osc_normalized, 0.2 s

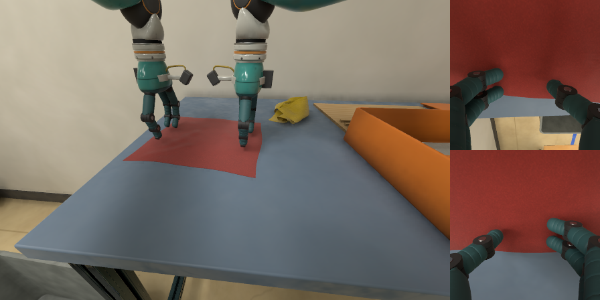R 548 -47 27, 0 -1 -100, 98 -18 0, 51, tips 0 -35 146, 12 33 147, -12 33 147. L 583 151 27, -1 1 -100, -98 18 1, 50, tips 0 34 145, 12 -33 147, -12 -33 147. Base. Head 0 32. Camera 198 0 199, 85 0 -53, 0 -100 0

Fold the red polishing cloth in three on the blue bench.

[-0.037, 0.006, -0.001, 0.000, 0.000, 0.000, 0.20, 0.000, 0.000, 0.000, 0.000, 0.000, 0.000, 0.000, 0.000, 0.000, -0.031, 0.006, -0.001, 0.000, -0.002, -0.014, 0.20, 0.000, 0.000, 0.000, 0.000, 0.000, 0.000, 0.000, 0.000, 0.000, 0.000, 0.000, 0.000, 0.000, 0.000]
